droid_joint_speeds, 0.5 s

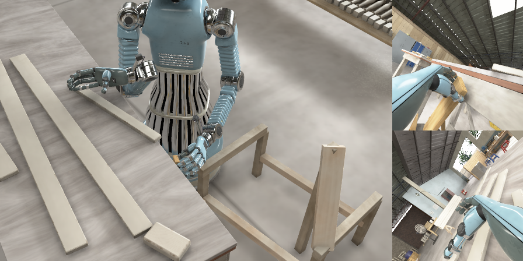R joints 30 6 -22 135 97 96 -52, 508 -263 931, 98 -18 4, -18 -98 0, 108, tips 16 23 126, 25 155 127, 7 155 127, -11 156 122, -28 156 103. L joints 6 12 -11 96 -17 16 86, 568 74 654, 44 -85 -28, -85 -30 -43, 64, tips 16 -75 127, 26 -156 128, 7 -156 130, -13 -175 116, -32 -164 95. Torso joints 197. Camera 1789 259 2022, -71 -7 -70, -12 99 3

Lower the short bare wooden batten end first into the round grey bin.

[0.00, 0.00, 0.00, 0.00, 0.00, 0.00, 0.00, 0.00, 0.000, 0.000, 0.000, 0.000, 0.000, 0.000, 0.000, 0.000, 0.000, 0.000, 0.000, 0.000, 0.000, 0.000, 0.000, 0.18, -0.22, 0.22, -0.85, -0.04, 0.76, -0.17, 0.54, 0.000, 0.000, 0.000, 0.000, 0.000, 0.000, 0.000, 0.000, 0.000, 0.000, 0.000, 0.000, 0.000, 0.000, 0.000, 0.000]
